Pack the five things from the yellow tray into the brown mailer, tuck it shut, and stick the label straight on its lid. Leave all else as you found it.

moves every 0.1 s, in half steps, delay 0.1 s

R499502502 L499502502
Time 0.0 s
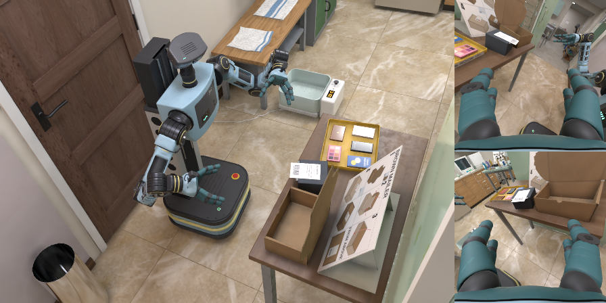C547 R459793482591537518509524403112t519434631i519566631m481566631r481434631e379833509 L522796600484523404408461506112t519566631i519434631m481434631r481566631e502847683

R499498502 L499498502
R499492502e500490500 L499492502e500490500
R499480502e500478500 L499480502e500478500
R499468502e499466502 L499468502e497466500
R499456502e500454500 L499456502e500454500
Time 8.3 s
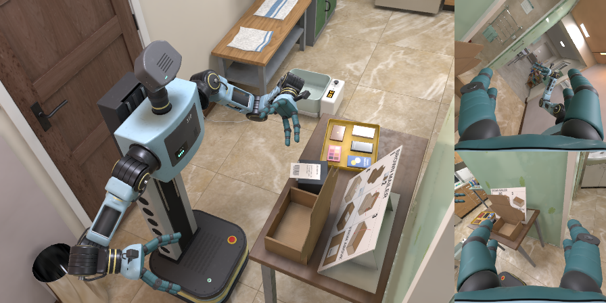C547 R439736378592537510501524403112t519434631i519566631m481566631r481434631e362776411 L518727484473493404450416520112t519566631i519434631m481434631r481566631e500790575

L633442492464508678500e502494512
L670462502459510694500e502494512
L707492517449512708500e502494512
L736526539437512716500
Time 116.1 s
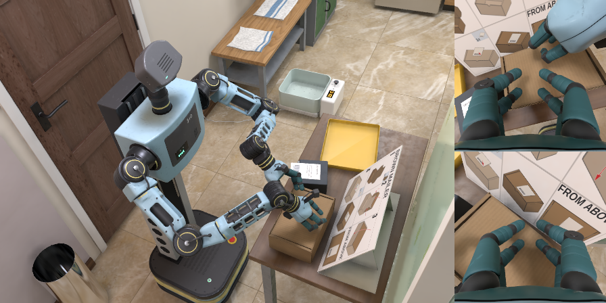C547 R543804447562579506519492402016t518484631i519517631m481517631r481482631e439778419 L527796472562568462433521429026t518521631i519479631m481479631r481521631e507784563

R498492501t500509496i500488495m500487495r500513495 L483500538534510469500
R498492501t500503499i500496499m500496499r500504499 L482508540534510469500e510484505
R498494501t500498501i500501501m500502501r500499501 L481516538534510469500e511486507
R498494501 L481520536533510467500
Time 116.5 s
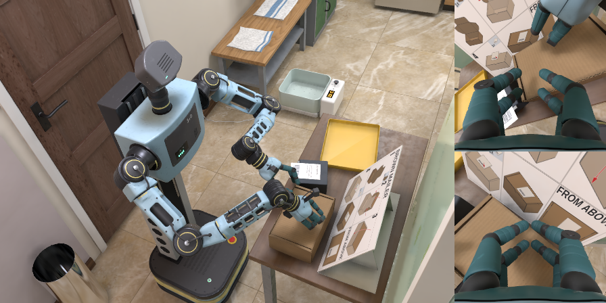C547 R543802447562578506519492402003t518490629i519510629m481509629r481490629e439778419 L524796478572563470435546439026t518521631i519479631m481479631r481521631e508781564

R498494501 L480524534534510469500
R498494501i500502501 L482526534534510469500
R498494501 L481528532534510469500
R498494501r500499500 L481530532534510469500
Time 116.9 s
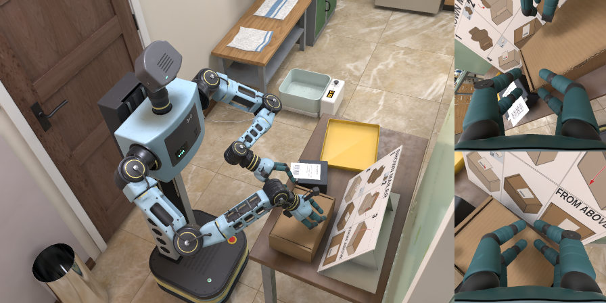C547 R543801447562578506519492402011t518486631i519513631m481513631r481487631e439777418 L522799484581554477442567454026t518521631i519479631m481479631r481521631e509780565

R498494501 L481532530534510469500
R498494501 L483534529534510469500e502496495
R499492503 L482534527534510469500e504494492
R499492503 L482534527534512469500e500498494
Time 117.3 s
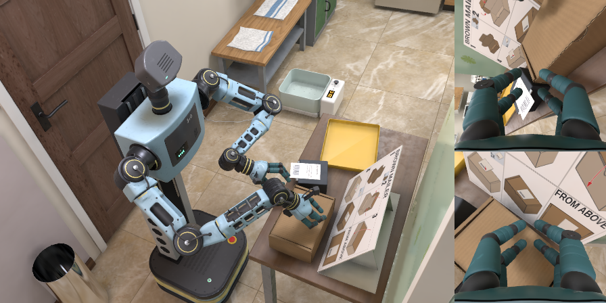C547 R543800447562579506519492402011t518486631i519514631m481514631r481486631e439777418 L519804489588543481453584472026t518521631i519479631m481479631r481521631e509780565

R498492501 L482534527534512469500e490514501
R498494501 L483536525531510468500e480528509
R498494501 L483536525531510468500e476534515
R498494501 L483536523532510470500e476532515
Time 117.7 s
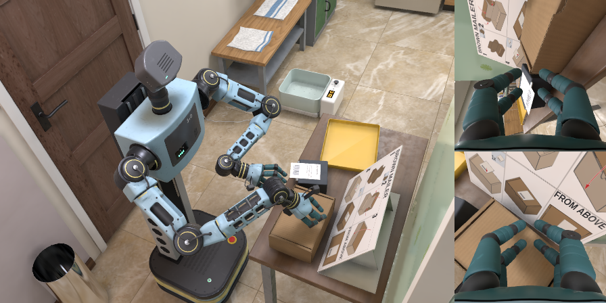C547 R543799447562578506519492402011t518486631i519514631m481514631r481486631e440776418 L517809493594530482468594491026t518521631i519479631m481479631r481521631e508781565

L487526517523508479500e483522512
hold
hold
R498500501
